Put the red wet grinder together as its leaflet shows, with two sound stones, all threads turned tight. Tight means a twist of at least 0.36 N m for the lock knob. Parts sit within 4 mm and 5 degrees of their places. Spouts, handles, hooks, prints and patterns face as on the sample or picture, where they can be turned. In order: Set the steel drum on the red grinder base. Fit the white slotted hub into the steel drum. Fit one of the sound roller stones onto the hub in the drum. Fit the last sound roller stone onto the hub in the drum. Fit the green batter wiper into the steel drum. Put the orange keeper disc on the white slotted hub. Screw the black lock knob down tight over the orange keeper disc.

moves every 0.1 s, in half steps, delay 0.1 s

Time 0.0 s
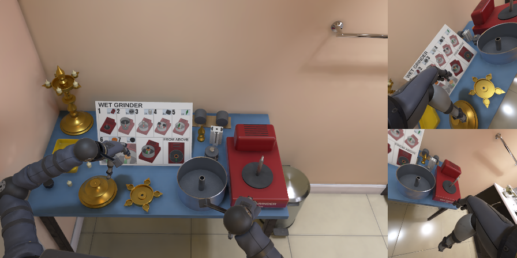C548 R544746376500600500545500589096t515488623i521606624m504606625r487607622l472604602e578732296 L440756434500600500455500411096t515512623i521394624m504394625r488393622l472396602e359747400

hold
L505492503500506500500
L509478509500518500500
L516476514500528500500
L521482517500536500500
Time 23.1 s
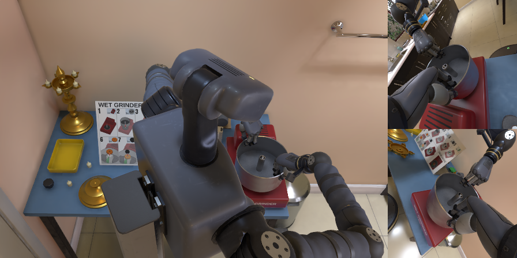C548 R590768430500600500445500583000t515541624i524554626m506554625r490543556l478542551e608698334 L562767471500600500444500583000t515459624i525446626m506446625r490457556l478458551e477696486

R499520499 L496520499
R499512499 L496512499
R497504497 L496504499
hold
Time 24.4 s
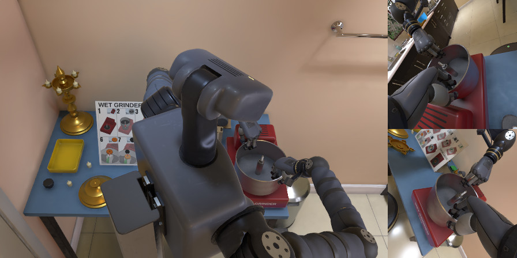C548 R590770429500600500444500583007t515537624i525558626m506558625r490543556l478542551e607700335 L562769471500600500444500583007t515463624i525442626m506441625r490457556l478458551e477697485

Ri499510499m500507500r500499503l500499503 Li499490499m500493500r500501504l500501503
Ri499505499r500498507l501498506 Li499494499r500502507l501502506
Ri499500500r500499504 Li499500500m500499500
R499492501l500500503 L501490499r500500504l500500502
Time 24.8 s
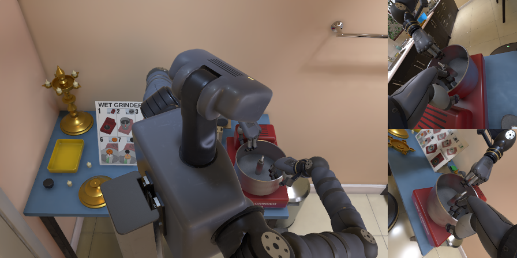C548 R590770429500600500444500583020t515530624i524565625m506565625r490540562l479539556e607700335 L562769471500600500445500583020t515470624i524434625m506435625r490459563l479461556e477697485

R499476501r500500502l500500502 L501474499r500500502l500500502
R500452500i500499500r500500502l500500502 L499448499r500500502
R500428497r500500502 L496422496
R494414494500508500500r500500502e527452485 L487412479l500500501
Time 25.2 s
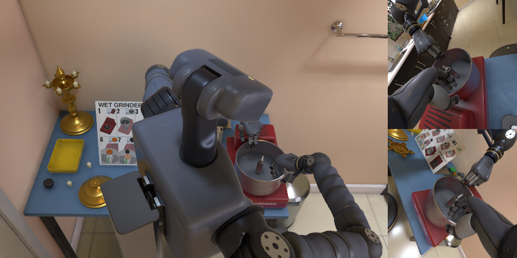C548 R590761429500600500444500583020t515530624i523564625m506565625r490540564l478539559e609696334 L562759470500600501445500583020t515470624i524435625m506435625r490459565l479461558e475693487

R489408489500518500500r500500502e530444476 L473424450r500500501l500500501
R480408483500526500500e528444472 L462436430
R477408480500532500500e526446472 L459442425
R477412480500534500500e520452475 L464452435
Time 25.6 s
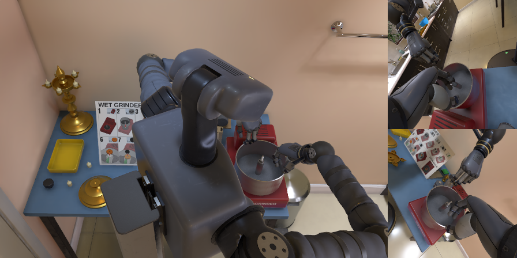C548 R587742426501600501460500592020t515530624i523564625m506565625r490540566l478539559e615684328 L555744458500600501445499583020t515470624i524435625m506435625r490459566l478461559e467683488

R477414483499532501500e516454482 L473466453
R480426486500528503500e510462490 L485480473
R487448490499522501500e507472493
R493470493499512501500
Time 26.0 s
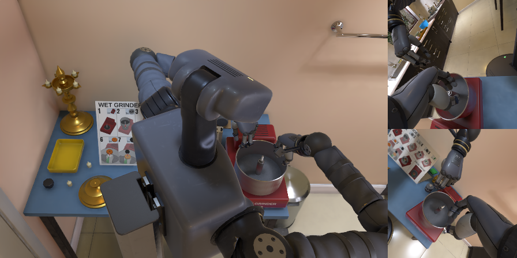C548 R583726423500600501479500598020t515530624i523564625m506565625r490540566l478539559e618676325 L551739451500600501445499583020t515470624i524435625m506435625r490459566l478461559e464679489

L500500500
R500498500500502500500
hold
hold
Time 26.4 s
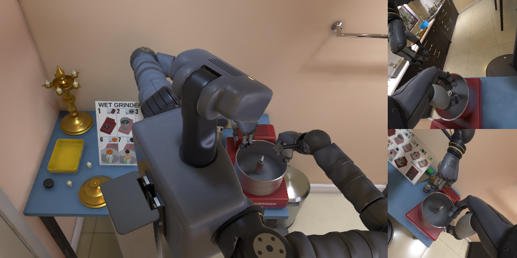C548 R582725423500600500482500598020t515530624i523564625m506565625r490540566l478539559e618675325 L551739451500600500445500583020t515470624i524435625m506435625r490459566l478461559e464679489

hold
B500500503
B500500512
B500500526
L499500501 B500500540
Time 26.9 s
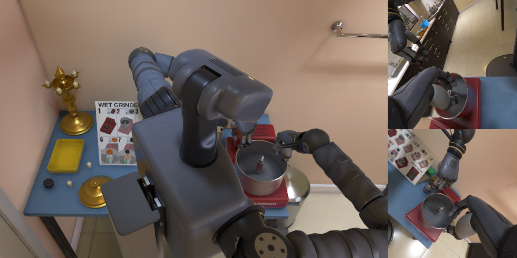C548 R579725427500600501477499597020t515530624i523564625m506565625r490540566l478539559e619675329 L546739453500600501441499580020t515470624i524435625m506435625r490459566l478461559e460679487

R494498503 B500500551
B500500560
R497500502500498500500 L496500501 B500500568
B500500574
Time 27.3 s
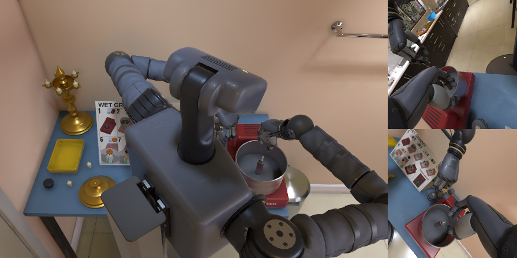C548 R566725439500600501461500592020t515530624i523564625m506565625r490540566l478539559e621675351 L530739460500600500429500570020t515470624i524435625m506435625r490459566l478461559e437679479

B500500577
B500500577
B500500576
B500500571
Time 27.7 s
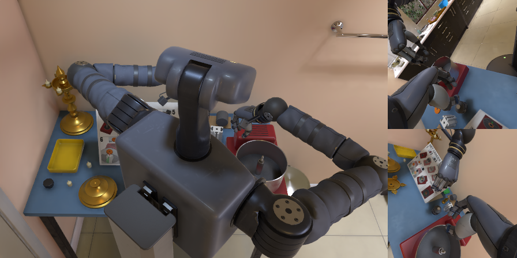C548 R545725453500600500441500581020t515530624i523564625m506565625r490540566l478539559e618675379 L504739465500600500415500552020t515470624i524435625m506435625r490459566l478461559e410679462

B500500564
B500500555
B500500544
B500500532
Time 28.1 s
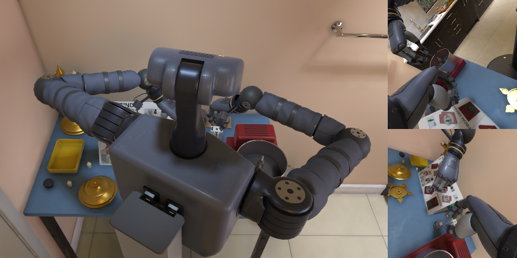C548 R527725459500600500429500570020t515530624i523564625m506565625r490540566l478539559e612675399 L485739464500600500407500537020t515470624i524435625m506435625r490459566l478461559e393679446

R504498499 L504500499 B500500518
hold
R504500497500502500500 L504498501
R504500497
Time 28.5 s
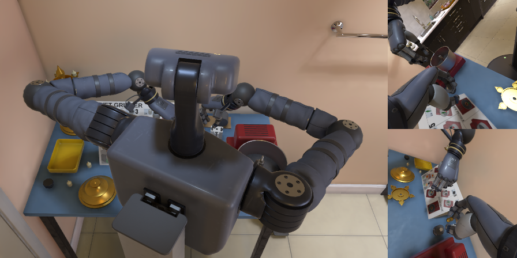C548 R524725460500600500427500568020t515530624i523564625m506565625r490540566l478539559e611675402 L482739464500600500406500534020t515470624i524435625m506435625r490459566l478461559e390679443

L502500500
hold
R498500500
hold
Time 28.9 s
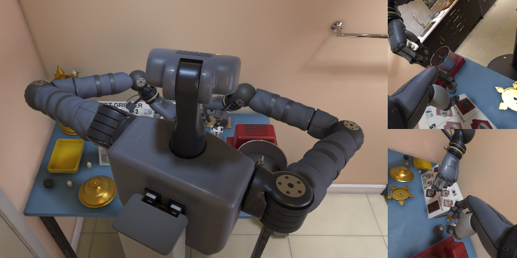C548 R524725460500600500427500568020t515530624i523564625m506565625r490540566l478539559e611675402 L483739464500600500406500534020t515470624i524435625m506435625r490459566l478461559e390679443

hold
hold
R500504500 L500504500
R500512500e500512500 L500512500e500512500
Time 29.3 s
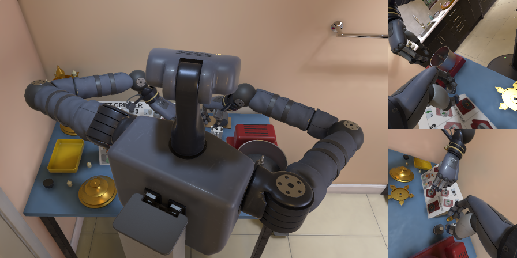C548 R524725460500600500427500568020t515530624i523564625m506565625r490540566l478539559e611675402 L483740464500600500406500534020t515470624i524435625m506435625r490459566l478461559e390680443

R500522500e500522500 L500522500e500524500
R500532500e500532500 L500532500e500534500
R500538500e500540500 L500540500e500538500
R500548500e500546500 L500548500e500544500
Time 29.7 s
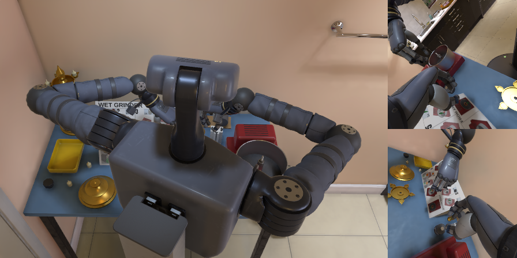C548 R524733460500600500427500568020t515530624i523564625m506565625r490540566l478539559e611682402 L483748464500600500406500534020t515470624i524435625m506435625r490459566l478461559e390686443

R500552500e500550498 L500552500e500548500
R500548500e500546500 L500548500e500546500
R500546500e500544500 L500544500e500544500
R500544498e500544500 L500542498e500544500
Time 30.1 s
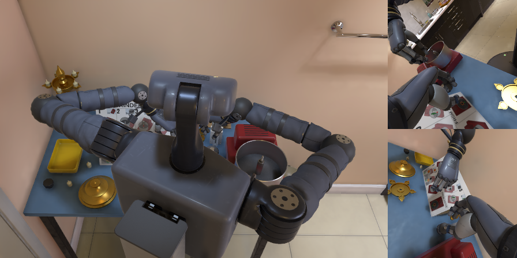C548 R524742460500600500427500568020t515530624i523564625m506565625r490540566l478539559e611692402 L483757464500600500406500534020t515470624i524435625m506435625r490459566l478461559e391696443

R500544498e500544500 L502542498e500544500
R502542500e500544500 L500544500e500544500
R502544500e500544500 L500544500e500544500
R500546500e500546500 L500546500e500544500
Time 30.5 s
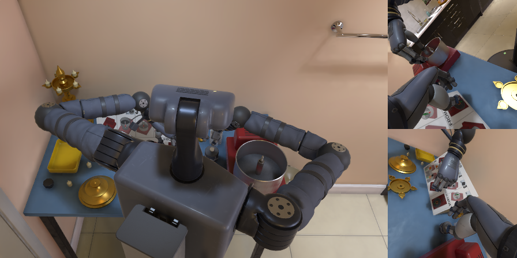C548 R524753460500600500427500568020t515530624i523564625m506565625r490540566l478539559e611702402 L483768464500600500406500534020t515470624i524435625m506435625r490459566l478461559e391705443

R500542500e500542500 L500542500e500542500
R500538500e500540500 L500538500e500542500
R500538500e500540500 L500540500e500542500
R500542498e500542500 L500542498e500542500
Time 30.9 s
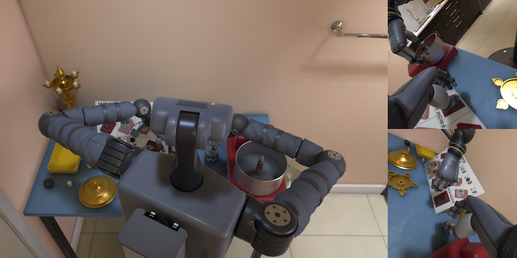C548 R524761460500600500427500568020t515530624i523564625m506565625r490540566l478539559e611711402 L483775464500600500406500534020t515470624i524435625m506435625r490459566l478461559e391714443

R500544500e500544500 L500544500e500542500
R500542500e500544500 L500542500e500542500
R500540500e500542500 L500540500e500542500
R500540498e500540500 L500540498e500542500
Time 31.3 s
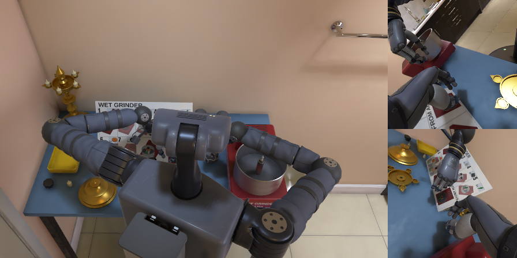C548 R524770460500600500427500568020t515530624i523564625m506565625r490540566l478539559e611720402 L483785464500600500406500534020t515470624i524435625m506435625r490459566l478461559e391723443

R500542500e500542500 L500542498e500542500
R500542500e500542500 L500542500e500542500
R500540500e500542500 L500540500e500542500
R500538500e500540500 L502538500e500542500
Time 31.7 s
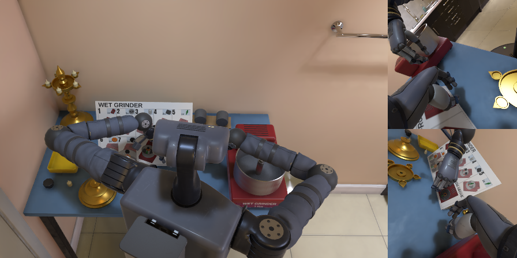C548 R524779460500600500427500568020t515530624i523564625m506565625r490540566l478539559e611729402 L483793464500600500406500534020t515470624i524435625m506435625r490459566l478461559e390732443

R500530500e500534500 L500530500e500538500
R500520500e502526500 L500522500e498528500
R500510500
hold
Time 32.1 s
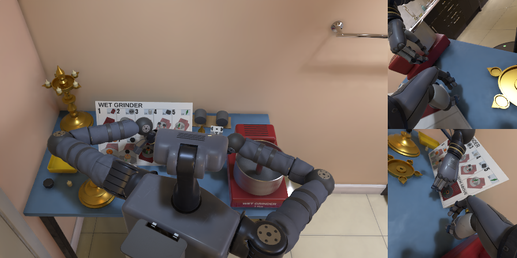C548 R524783460500600500427500568020t515530624i523564625m506565625r490540566l478539559e611734402 L483798464500600500406500534020t515470624i524435625m506435625r490459566l478461559e390738443

L500500500
hold
hold
R500502502500502500500t500498500i500502500m500501500
R504500516500508500500t500489500i500510500m500510500
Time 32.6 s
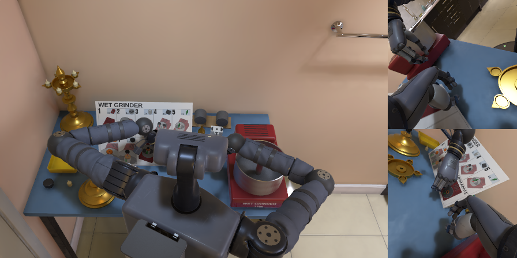C548 R524783460500600500427500569020t515529624i523564625m506565625r490540566l478539559e611734402 L483798464500600500406500534020t515470624i524435625m506435625r490459566l478461559e390738443

R509498533500518500500t500481500i500518500m500518500
R513494551500528500500t500482500i500517500m500517500
R515494562500534500500i500511500m500511500
R516492568500536500500
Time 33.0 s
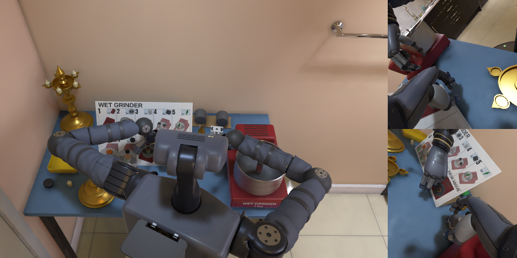C548 R527782470500600500441500581057t515511624i524583625m506583625r490540566l478539559e608734405 L483798464500600500406500534020t515470624i524435625m506435625r490459566l478461559e390738443

R516492568500536500500
R516492568502536500500
R518494568502538500500e469490525
R518492568500538500500e467486525
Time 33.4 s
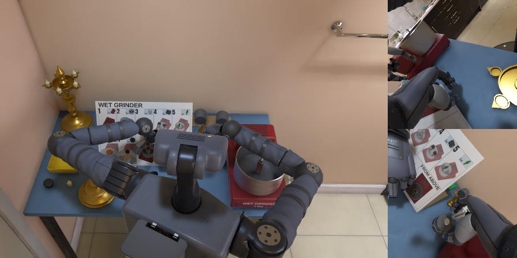C548 R530781485500600500465500594060t515509624i524584625m506584625r490540566l478539559e602733410 L483798464500600500406500534020t515470624i524435625m506435625r490459566l478461559e390738443

R516492566500536500500
R516492566500536500500
R516494568502536498500
R516494568502536498500
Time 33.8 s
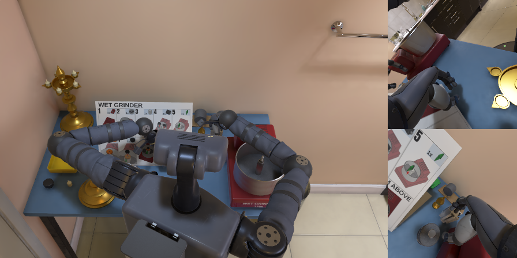C548 R534779499500600500491500600060t515509624i524584625m506584625r490540566l478539559e592731416 L483798464500600500406500534020t515470624i524435625m506435625r490459566l478461559e390738443

R516496564502534500500
R513508547502526500500
R506522527500516500500
R503518510
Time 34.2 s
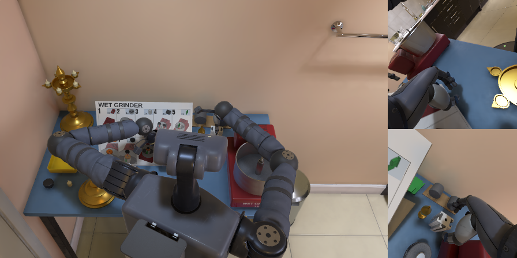C548 R536781509500600499510501599060t515509624i524584625m506584625r490540566l478539559e583732420 L483798464500600500406500534020t515470624i524435625m506435625r490459566l478461559e390738443

R502506502502502500500
hold
hold
hold
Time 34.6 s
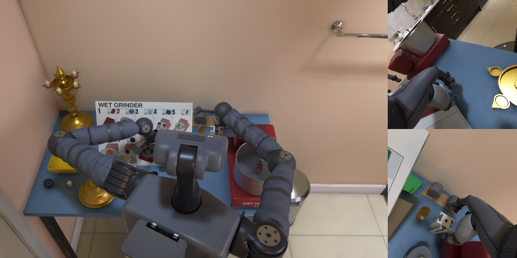C548 R537782510500600500511500599060t515509624i524584625m506584625r490540566l478539559e583732420 L483798464500600500406500534020t515470624i524435625m506435625r490459566l478461559e390738443

R500514502
R502528502498498500500e496506501
R502540500
R500542500
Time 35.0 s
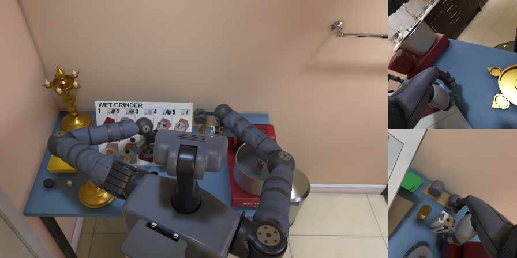C548 R537787510500600499510501599060t515509624i524584625m506584625r490540566l478539559e582733420 L483798464500600500406500534020t515470624i524435625m506435625r490459566l478461559e390738443

R500538500
R500526500
R500514500
R500504500
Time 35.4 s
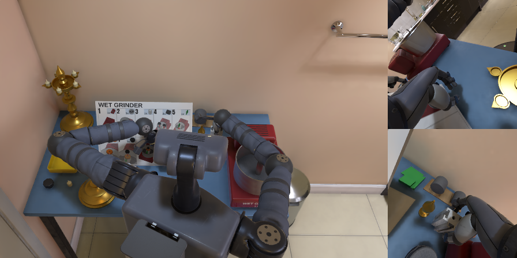C548 R537793510500600499510501599060t515509624i524584625m506584625r490540566l478539559e581737420 L483798464500600500406500534020t515470624i524435625m506435625r490459566l478461559e390738443

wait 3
Rt500511500i500492500m500492500
R500502500t500514500i500488500m500488500
Rt500513500i500488500m500488500
Rt500506500i500488500m500488500
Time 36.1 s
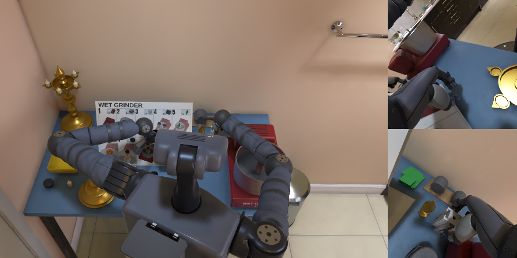C548 R537793510500600499510501599043t515518624i524576625m506576625r490540566l478539559e581737420 L483798464500600500406500534020t515470624i524435625m506435625r490459566l478461559e390738443

Rt500502499i500499499m500499499
Rt501512498i499496499m500496498r500500498l501500498
Rt502522495i499494498m500494497r500500497
R502496500t502522495i499492498m499492497l501500497
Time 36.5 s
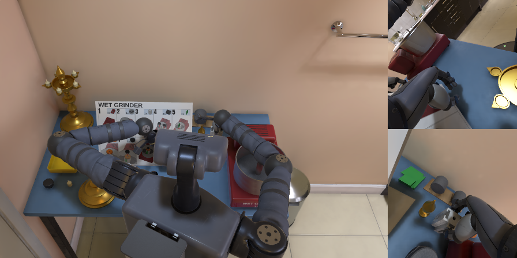C548 R537793510500600499510501599041t515518624i524574625m506574625r490540565l479539558e581737420 L483798464500600500406500534020t515470624i524435625m506435625r490459566l478461559e390738443

R502480500t502522495i499489498m499489497r500500497
R502456498r500500497l500500498
R503424492i499488498r500500497l500500498
R508398485r500500497l500501498e530446496
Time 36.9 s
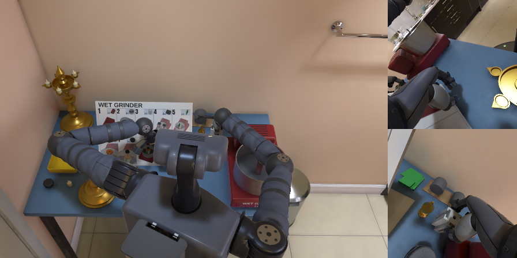C548 R537787510500600499511501599040t515519624i524574625m506574625r490540562l479539555e583733420 L483798464500600500406500534020t515470624i524435625m506435625r490459566l478461559e390738443

R517388475500498500500e536438495
R522390469r500501497l500501498e542440486
R527394462500496500500
R530398453
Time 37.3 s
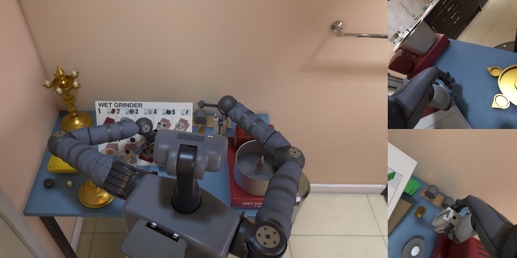C548 R541764504500600500509500600040t515519624i524574625m506574625r490541558l479541553e592721417 L483799464500600500406500534020t515470624i524435625m506435625r490459566l478461559e390739443

R536404444500496500500t501521495i499489498r499501498l500501498
R541412435498496500500
R546422429498496500500
R549428424498494500500r500502499e563468448
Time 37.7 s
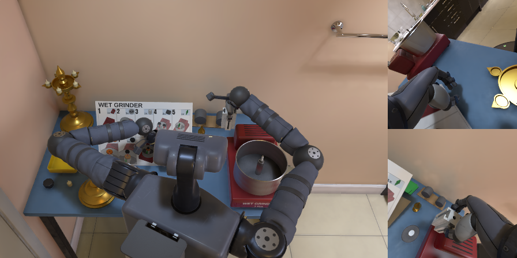C548 R550743490500600500506500600040t515519624i523574625m506574625r490541556l478542551e604713409 L483798464500600500406500534020t515470624i524435625m506435625r490459566l478461559e390739443

R551434420498494500500e562468442
R553436417500494500500
R554442415498494500500
R556448415498494500500
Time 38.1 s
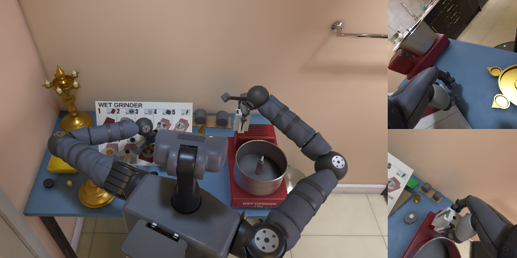C548 R559731475500600501502499600040t515519624i523574625m506574625r490543556l478542551e617708397 L483798464500600500406500534020t515470624i524435625m506435625r490459566l478461559e390739443

R558466411498494500500
R560492410498494500500
R553534419498496500500e552526416
R543566435498496500500
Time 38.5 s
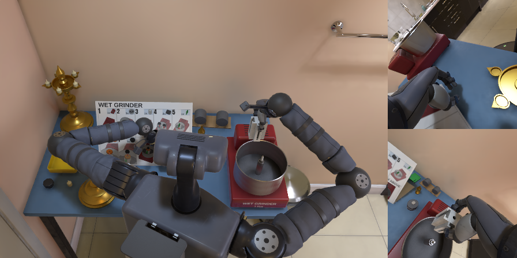C548 R571726456500600500498500600040t515519624i523574625m506574625r490543556l478542551e628710380 L483798464500600500406500534020t515470624i524435625m506435625r490459566l478461559e390738443

R526570460
R513552480
R503528493
hold
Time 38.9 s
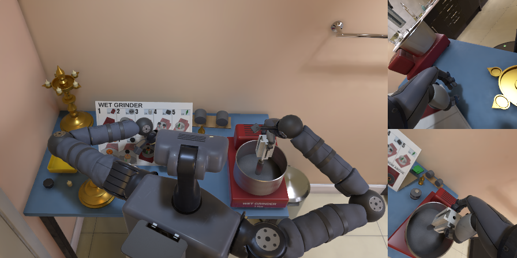C548 R576739449500600499497501600040t515519624i523574625m506574625r490543556l478542551e633716371 L483798464500600500406500534020t515470624i524435625m506435625r490459566l478461559e390738443

hold
hold
hold
R500510500
R500522502
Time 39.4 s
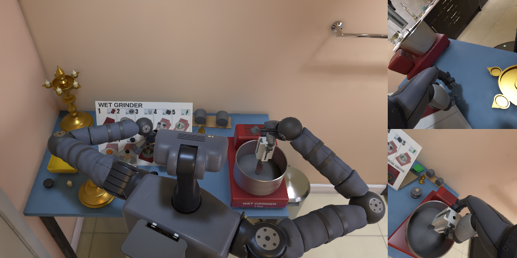C548 R576741449500600499497501600040t515519624i523574625m506574625r490543556l478542551e633717371 L483798464500600500406500534020t515470624i524435625m506435625r490459566l478461559e390738443

R500528502500498500500
R500528500
R500530500502498500500
R500528500
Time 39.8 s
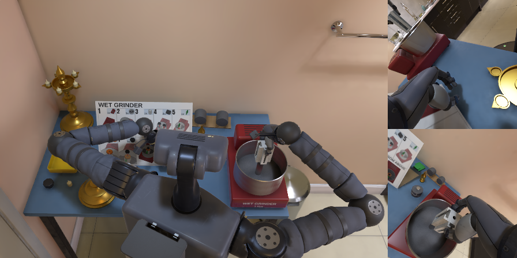C548 R576746449500600500496500600040t515519624i523574625m506574625r490543556l478542551e633720370 L483798464500600500406500534020t515470624i524435625m506435625r490459566l478461559e390738443

R500526500
R500526500
R500536500
R500546498
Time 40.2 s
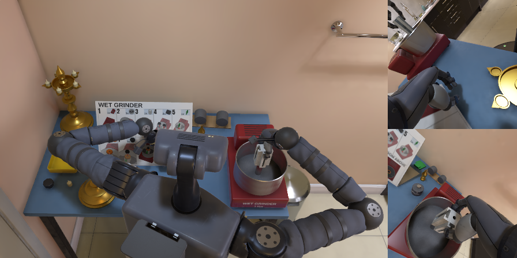C548 R576754449500600500495500600040t515519624i523574625m506574625r490543556l478542551e633723369 L483798464500600500406500534020t515470624i524435625m506435625r490459566l478461559e390738443

R500548498
R500544500e503514492
R500534500
R500524500
